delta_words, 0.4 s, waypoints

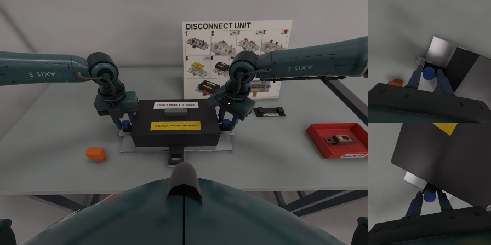R 146 408 340, 1 100 -1, -69 1 73, 36. L -197 409 336, -1 100 -1, 99 1 15, 36. Base. Head 0 50. Camera 458, 0 77 64, 100 0 0

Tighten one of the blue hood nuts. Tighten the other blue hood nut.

R right 0 tipnear 1 ccw 54 L right 0 tipaway 1 ccw 54 tipleft 1 B500500500
